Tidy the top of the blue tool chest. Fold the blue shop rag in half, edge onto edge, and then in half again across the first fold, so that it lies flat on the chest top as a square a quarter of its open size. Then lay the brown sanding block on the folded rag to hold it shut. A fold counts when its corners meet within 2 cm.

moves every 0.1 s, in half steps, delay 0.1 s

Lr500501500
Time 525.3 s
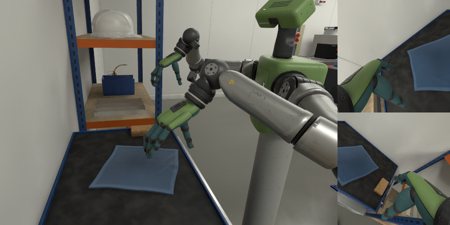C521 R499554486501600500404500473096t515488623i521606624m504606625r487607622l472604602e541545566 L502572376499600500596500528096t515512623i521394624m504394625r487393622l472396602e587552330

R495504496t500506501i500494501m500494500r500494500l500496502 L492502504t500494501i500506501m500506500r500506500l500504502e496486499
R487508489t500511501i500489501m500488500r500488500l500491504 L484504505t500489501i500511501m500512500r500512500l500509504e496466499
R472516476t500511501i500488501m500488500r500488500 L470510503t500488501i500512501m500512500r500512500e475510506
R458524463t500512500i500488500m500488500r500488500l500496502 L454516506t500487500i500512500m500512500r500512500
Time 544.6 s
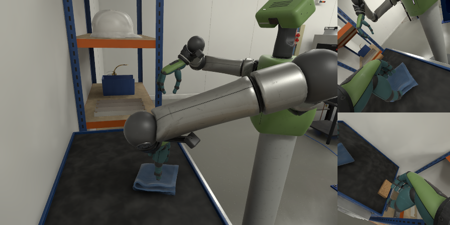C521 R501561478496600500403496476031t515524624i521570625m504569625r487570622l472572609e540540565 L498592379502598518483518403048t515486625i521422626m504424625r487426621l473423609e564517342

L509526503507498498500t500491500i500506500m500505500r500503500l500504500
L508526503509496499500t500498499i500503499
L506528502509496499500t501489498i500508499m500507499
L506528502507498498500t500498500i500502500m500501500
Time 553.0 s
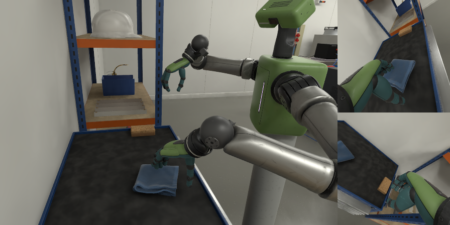C521 R506559483496600500403496476031t515524624i521570625m504570625r487571622l472573609e543540570 L508596382491599509575513435089t515506624i521401625m504401625r488400622l472400605e605569331

R506498506 L501504515499494497500
R508498507 L503504516499494497500
R508498507 L504504514499494497500
R508498507 L503504511497492497500
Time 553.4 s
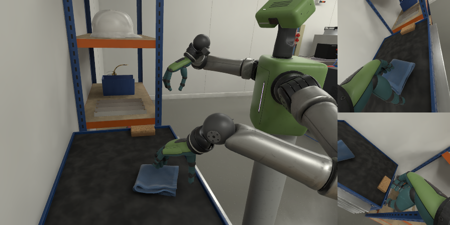C521 R508559485496600500403496476031t515524624i521570625m504570625r487571622l472573609e544540571 L508597385492599507578511439089t515506624i521401625m504401625r488400622l472400605e604568331

R508498507 L508504494496490499500e503556518
R508498507 L512506489496490499500e493634552
R508496507 L505506510e459668585
R506498508 L496502532499496497500e436638590
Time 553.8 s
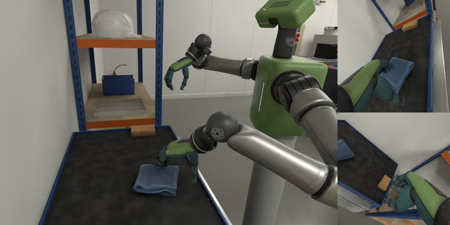C521 R510558486496600500403496476031t515524624i521570625m504570625r487571622l472573609e544540572 L510598384493600505582509443089t515506624i521401625m504401625r488400622l472400605e604581336

R506498508 L496500532499496497500e444590572
R508498507 L500502519499494497500e464554551
R511496510 L500504525499498497500e467540544
R524492523 L492504567496510494500e432538558
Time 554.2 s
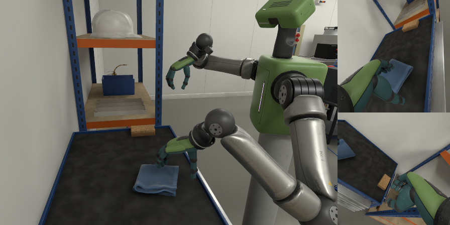C521 R512558488496600500403496476031t515524624i521570625m504570625r487571622l472573609e546540574 L509598391494600504584507447089t515505624i521401625m504401625r488400622l472400605e591605354

R534490532 L482502606492522491500e401532570
R528492528 L472498623494536494500e393510563
R520496517 L465494623495546496500e396492552
L458494619499550497500e402484554
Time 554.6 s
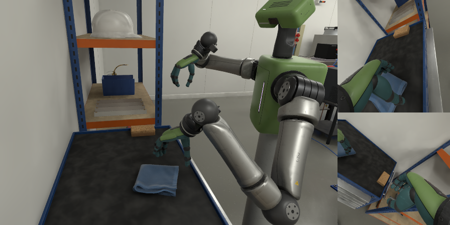C521 R517556494496600500403496476031t515524624i521570625m504570625r487571622l472573609e549539580 L505598414499600500572501430089t515505624i521401625m504401625r488400622l472400605e569608367

L452494619501550498500e405482563
R500500500 L449494616503546499500e413482572
L447494615504540501500e421480579
L444494616504532501500e428476584
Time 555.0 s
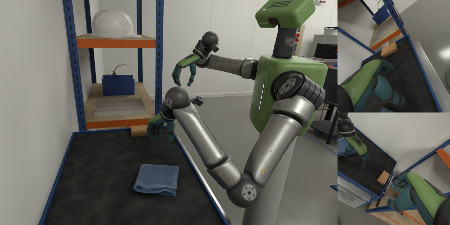C521 R518556494496600500403496476031t515524624i521570625m504570625r487571622l472573609e549539580 L495596440501600499542499409089t515505624i521401625m504401625r488400622l472400605e550604382

L441496615502528501500e431470587
L437498612502520501500
L438498610502514501500
L443500601502510501500
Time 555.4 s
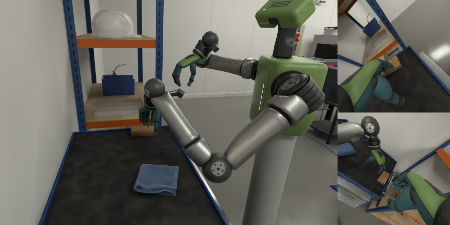C521 R518556494496600500403496476031t515524624i521570625m504570625r487571622l472573609e549539580 L482595465500600499524499403089t515505624i521401625m504401625r488400622l472400605e536596401

L451502585e467462556
L464502558504500501500e477468526
L477502530e486480510
L490502511
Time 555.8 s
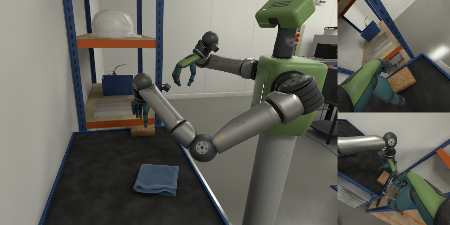C521 R518556494496600500403496476031t515524624i521570625m504570625r487571622l472573609e549539580 L473595481500600499520499402089t515505624i521401625m504401625r488400622l472400605e530589409

L497502503502500501500
hold
hold
L501516503500502500500
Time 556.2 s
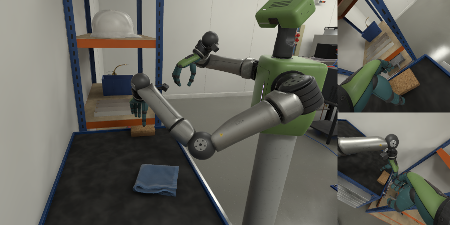C521 R518556494496600500403496476031t515524624i521570625m504570625r487571622l472573609e549539580 L472595482500600500520500402089t515505624i521401625m504401625r488400622l472400605e530589410

L502532507501504498500t500498500i500502500m500502500r500502500l500502501
L502546507t500495501i500503501
L501552503t500498500i500503500m500503500
L500544500t500496500i500505500m500506500r500505500l500504502
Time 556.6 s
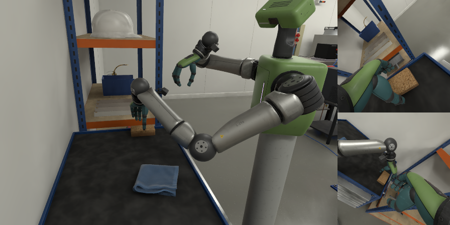C521 R518556494496600500403496476031t515524624i521570625m504570625r487571622l472573609e550539580 L473602483501600500518500402085t515503625i521403626m504402625r488402622l472402606e532592410

L500528500
L500512500t500496500i500505500m500505500r500504500l500504502
Lt500496500i500505500m500505500r500505500l500504502
Lt500496500i500505500m500505501l500504502
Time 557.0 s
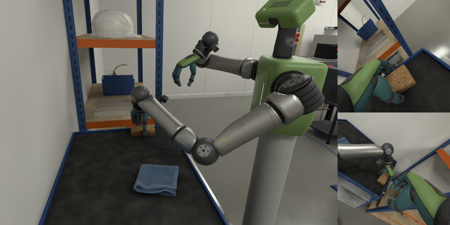C521 R518556494496600500403496476031t515524624i521570625m504570625r487571622l472573609e550539580 L473607483500600500518500402075t515499625i521409625m504408625r488407622l472406608e533594409

Lt500496500i500505500m500505501r500505500l500505501
Lt500496500i500505500m500505500r500505500l500505501
Lt500496500i500505500r500505500l500505500
Lt500496500i500505500m500505500r500505500l500505500
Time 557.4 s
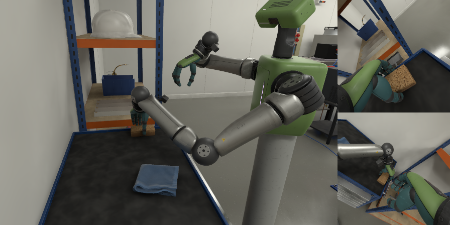C521 R518556494496600500403496476031t515524624i521570625m504570625r487571622l472573609e550539580 L473607483500600500519500402064t515494625i521415625m504413625r488413622l472413609e533594409

L500500500t500496500i500505500m500505500r500505500l500504500
Lt500501500i499500500m500505500r500505500l500504500
Li500499500m500505500r500505500l500504500
Lt500498500i500501500m501500500r500505500
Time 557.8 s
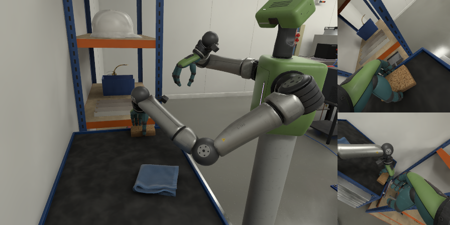C521 R518556494496600500403496476031t515524624i521570625m504570625r487571622l472573609e550539580 L473608483501600500519500402060t515494625i521418625m504418625r488419622l472419609e533594409

Lt500484499i500508499m500502499r500501500
L500498500t501472497i500514499m500505499r500503499
L501484496t502466494i500516497m500508498r500505499
L504466489t501468495l500502500
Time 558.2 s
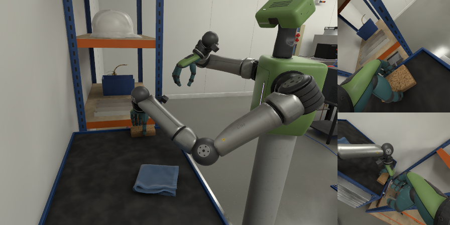C521 R518556494496600500403496476031t515524624i521570625m504570625r487571622l472573609e550539580 L473607483501600500519500402057t516491625i521419625m504419625r487420622l472421609e533593409

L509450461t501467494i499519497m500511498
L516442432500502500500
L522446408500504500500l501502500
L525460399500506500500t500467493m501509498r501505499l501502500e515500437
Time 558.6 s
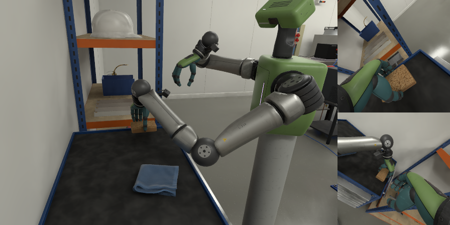C521 R518556494496600500403496476031t515524624i521570625m504570625r487571622l472573609e549539580 L475596472500600500518500402056t517491625i520420625m503420625r487421622l472422609e533591400

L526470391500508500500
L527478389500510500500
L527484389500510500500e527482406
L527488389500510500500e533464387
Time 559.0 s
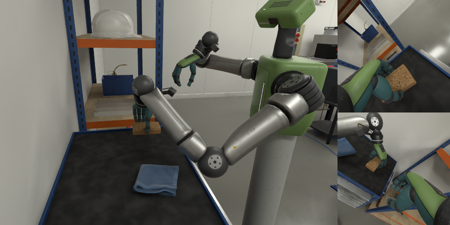C521 R518556494496600500403496476031t515524624i521570625m504570625r487571622l472573609e550539580 L481590449499600501512501401056t517491624i520420625m504420625r488421621l472422609e538590382

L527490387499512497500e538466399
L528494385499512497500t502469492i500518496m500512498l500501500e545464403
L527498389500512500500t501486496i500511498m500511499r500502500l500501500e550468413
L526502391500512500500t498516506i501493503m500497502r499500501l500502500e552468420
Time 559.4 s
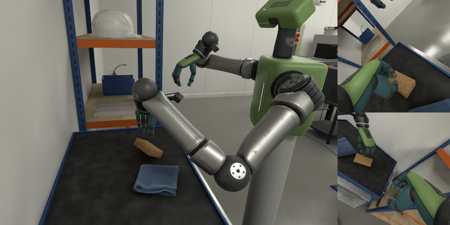C521 R518556494496600500403496476031t515524624i521570625m504570625r487571622l472573609e550539580 L486589424500600500503500400005t517456617i520440622m504432623r488426621l473424609e548583361

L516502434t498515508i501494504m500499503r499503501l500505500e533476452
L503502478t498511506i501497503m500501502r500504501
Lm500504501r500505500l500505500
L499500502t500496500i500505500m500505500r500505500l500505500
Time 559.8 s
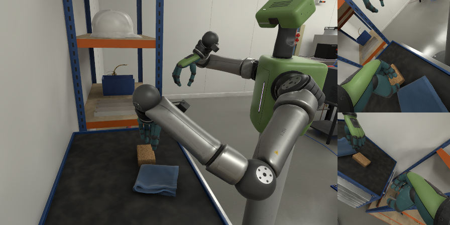C521 R518556494496600500403496476031t515524624i521570625m504570625r487571622l472573609e550539580 L489589412500600500499500400018t515469624i521436626m504434625r488429622l473429609e552580355

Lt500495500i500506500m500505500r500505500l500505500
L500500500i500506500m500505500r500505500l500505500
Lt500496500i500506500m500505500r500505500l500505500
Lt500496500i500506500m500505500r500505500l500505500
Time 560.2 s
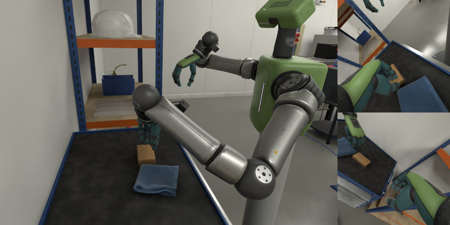C521 R518556494496600500403496476031t515524624i521570625m504570625r487571622l472573609e549539580 L489589412500600500499500400007t515464624i521443626m504439625r487435622l472435609e552580355

Lt500496500i500506500m500505500r500505500l500505500
L499500502t500504500i500495500m500498500r500502500l501500500
L494498511500506500500t500511500i500487500m500491500r500495500l500493500
L490496518500512500500t500517500i500483500m500485500r500491500l501491500
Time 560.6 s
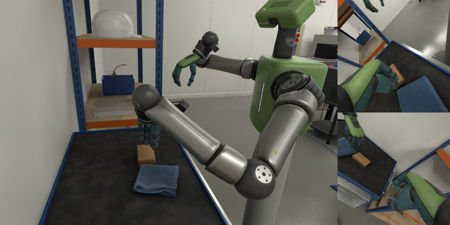C521 R518556494496600500403496476031t515524624i521570625m504570625r487571622l472573609e549539580 L489589413500600500499500400004t515463625i521445626m504442625r487440622l473438609e551580356

L489494522500524500500t500518500i500484500m500485500r500486500l499485500e472480514
L489496522500534500500t500518500i500482500m500484500r500484500l500483500e469464511
L489496520502538501500t500518500i500481500m500482500r500480500l500480499e466458512
L489498520502540501500t500518500i500480499m500483500r500482500l500483498e468460515
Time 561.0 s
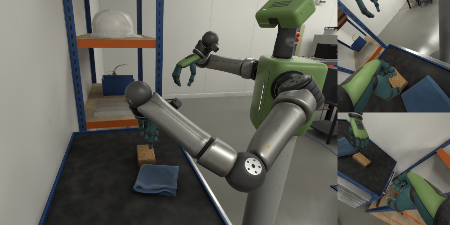C521 R518556494496600500403496476031t515524624i521570625m504570625r487571622l472573609e549539580 L486588417500600500479500402047t515484625i521423626m504422626r487423622l472419610e544573359

L491498516500540500500t500517499i500483499m500483499r500483500l500486496e469460517
L493500515500540500500r500489500e471460518
L494500513502540501500t500506500m500494500e473462518
L494500513502540501500e472462522
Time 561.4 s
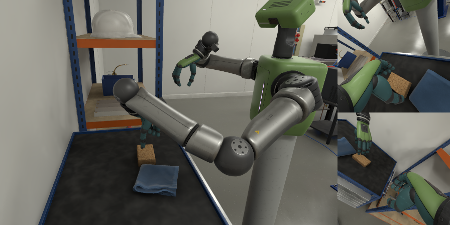C521 R518556494496600500403496476031t515524624i521570625m504570625r487571622l472573609e549539580 L485588421500600500450500414085t515503624i521403625m504403625r487403622l472402606e538565363

L494502513500540500500e473462525
L494502513500542500500e472460527
L494502513500540500500e474460527
L494502511502540501500e476462528
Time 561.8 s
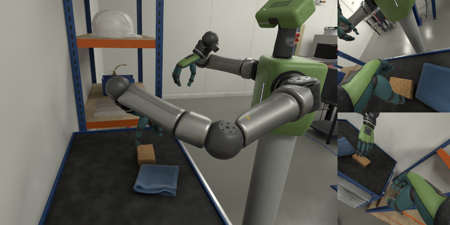C521 R518556494496600500403496476031t515524624i521570625m504570625r487571622l472573609e549539580 L483588423500600500426500433087t515504625i521402625m504402625r487402622l472402606e532556368

L494504511502540501500e478464528
L494506511500540500500e477462530
L494508513500540500500e479464533
L494508513500540500500e480466534
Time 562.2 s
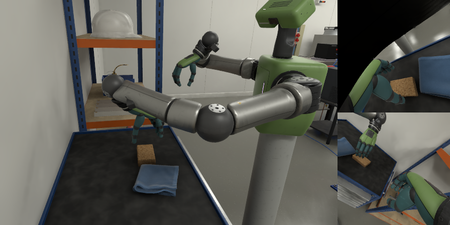C521 R518556494496600500403496476031t515524624i521570625m504570625r487571622l472573609e549539580 L482589426500600500409500459087t515504625i521402625m504402625r487402622l472402606e527549375

L494512511500536500500e484472530
L494516511500530500500e487480527
L497522508499518502500e492490516
L499520504e498496506
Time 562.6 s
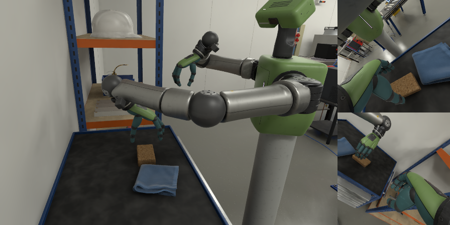C521 R518556494496600500403496476031t515524624i521570625m504570625r487571622l472573609e549539580 L481592428500600500402500482087t515504625i521402625m504402625r487402622l472402606e524544380

L499512502
hold
hold
L500502500t500501500i500499500m500499500r500499500l500499499
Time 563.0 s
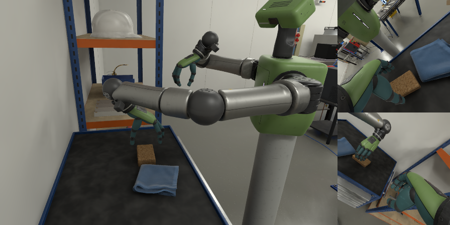C521 R518556494496600500403496476031t515524624i521570625m504570625r487571622l472573609e550539580 L481595428500600500401500483087t515504625i521402625m504402625r487402622l472402606e524544381

L500512500
L498522499e499500502
L498536499501502498500l500501501e499498504
L498544499t500498500i500502500m500502500r500502500e498506506
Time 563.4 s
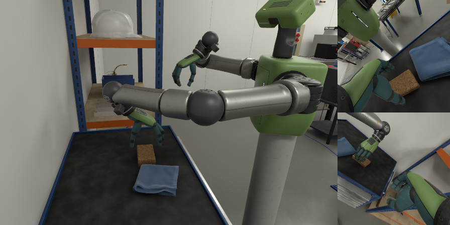C521 R518556494496600500403496476031t515524624i521570625m504570625r487571622l472573609e550539580 L481599428500600500401500484089t515505625i521401625m504401625r487401622l472401605e524544381

L498544499m500501500
L499540497t500491501i500506501m500502500r500506500l500504502
L500528500t500497500i500505500m500504500r500503500l500503501
L500516500t500498500i500505500m500505500r500504500l500504502
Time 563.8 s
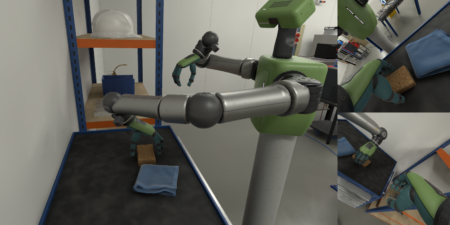C521 R518556494496600500403496476031t515524624i521570625m504570625r487571622l472573609e550539580 L480607428501600500401501484079t515499625i521407626m504404625r487406622l472405607e524548382

L500508500t500499499i500503500m500505500r500504500l500505502
Li500504500m500505500l500505501
L500500500t500497500i500504500m500505500r500504500
Lt500496500i500504500m500505500r500504500l500505500
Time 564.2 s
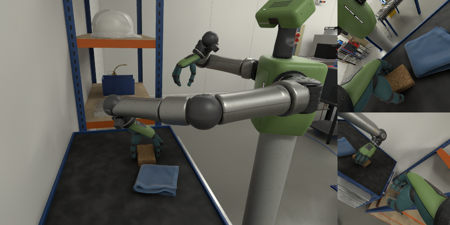C521 R518556494496600500403496476031t515524624i521570625m504570625r487571622l472573609e550539580 L480608428501600500401501484072t515498624i521412626m504411625r487410622l473412609e524548382

Lt500496500i500504500m500505500r500504500l500505500
Lt500496500i500504500m500505500r500504500l500505500
Lt500496500i500504500m500505500r500504500l500505500
Lt500496500i500504500m500505500r500505500l500505500
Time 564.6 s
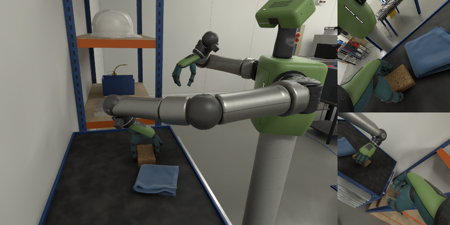C521 R518556494496600500403496476031t515524624i521570625m504570625r487571622l472573609e550539580 L480608428501600500401501484061t515493625i521417626m504417625r487415622l473419609e524548382

Lt500496500i500505500m500505500r500505500l500505500
Lt500501500i500501500m499500500r500505500l500505500
Lt500488499i500505499m500502499r500505500l501500500
Lt501474497i500510499m500505499l500498500
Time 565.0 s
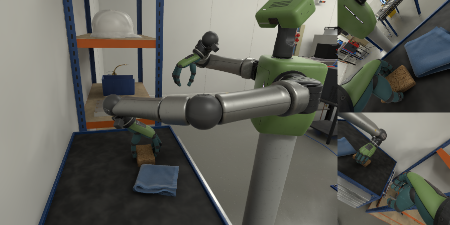C521 R518556494496600500403496476031t515524624i521570625m504570625r487571622l472573609e550539580 L480608428501600500401501484059t516493625i521419625m504419625r487421622l472423609e524548382

L500498500t501465494i499515498m500508498r500505499
L501484498t501468494l500501500
L503466492500498500500t500467494i500519497m500511498
L508444477502492501500l500502500
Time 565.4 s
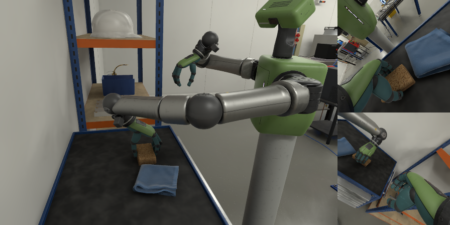C521 R518556494496600500403496476031t515524624i521570625m504570625r487571622l472573609e550539580 L481605427501600500401500484056t517490624i520419625m504419625r487421622l472421609e524546381

L513430460502482501500m501511498l500502500e524458447
L519438449500468500500t500466493r501505499e534456435
L519460449498456499500e540472431
L516476451501450498500e544488432
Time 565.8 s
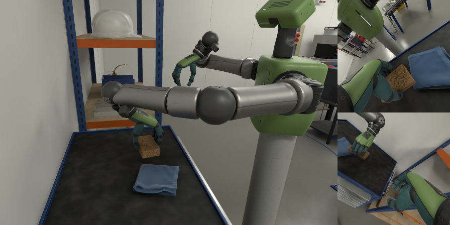C521 R518556494496600500403496476031t515524624i521570625m504570625r487571622l472573609e550539580 L484593418500600500407500463056t517491624i521419625m504420625r488421622l472422609e531539369

L516484453501450498500
L516488457501450498500
L515492461501450498500
L513494460500450500500t499466493l500502500
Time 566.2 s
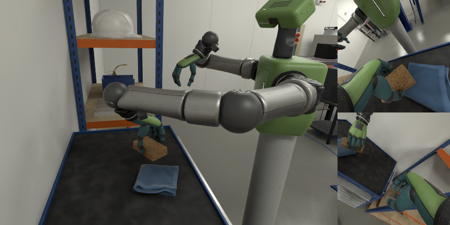C521 R518556494496600500403496476031t515524624i521570625m504570625r487571622l472573609e550539580 L487590408500600501428501431056t517491625i521419625m504420625r488421622l473422609e541538355

L513496462500450500500
L512498464500452500500
L513502462500452500500
L515506461501452498500
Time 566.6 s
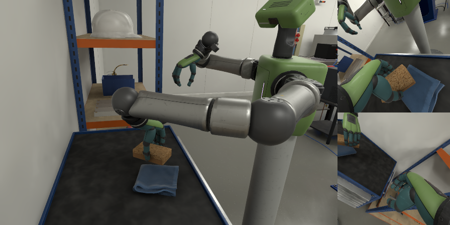C521 R518556494496600500403496476031t515524624i521570625m504570625r487571622l472573609e550539580 L490590400500600500458500409056t516491625i521419625m504420625r488421622l473422609e553539344

L515510461501452498500
L514522458500454500500
L514534458500464500500t498466493
L511544468500480500500
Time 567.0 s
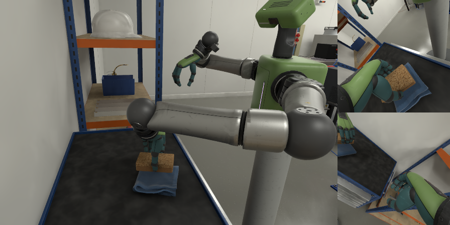C521 R518556494496600500403496476031t515524624i521570625m504570625r487571622l472573609e549539580 L493595391500600501490501401056t516491624i521419625m504420625r488421622l473422609e566542337

L506548481
L503540491498498499500
L501524496
L500510500
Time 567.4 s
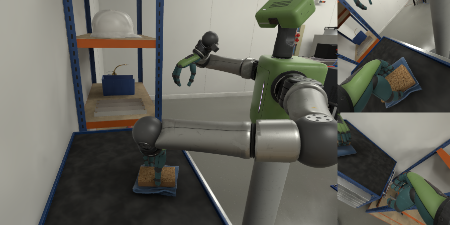C521 R518556494496600500403496476031t515524624i521570625m504570625r487571622l472573609e550539580 L494603388500600500493500400056t516491624i521419625m504420625r488421622l472422609e568543336

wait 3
Lt499482498i500509499m500505499r500502500l500501500
Lt500501500i500501500m500501500r500501500l500500501
Li500499500m500499500r500499500l500499500
Lt500501500i500498500m500498500r500498500l500498500
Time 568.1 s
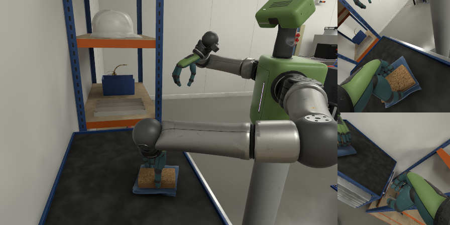C521 R518556494496600500403496476031t515524624i521570625m504570625r487571622l472573609e549539580 L494603388500600500493500400059t516493624i521419625m504420625r488420622l472422609e567544336

Lt500501500i500497500m500497500r500497500l500497499
Li500497500m500497500r500497500l500497500
Lt500504500i500494500m500493500r500492500l500489500
Lt499502500l500492500
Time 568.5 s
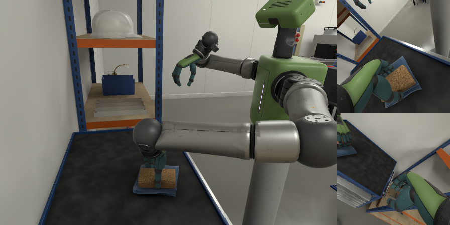C521 R518556494496600500403496476031t515524624i521570625m504570625r487571622l472573609e549539580 L494603388500600500493500400064t516495624i521416625m504416625r488417622l473418609e567544336

Lt499501500m500496500l501496500
Lt499499500l500499500
L500494500t500503500i500496500m500496500r500496500l499493498
L500484500r500496500
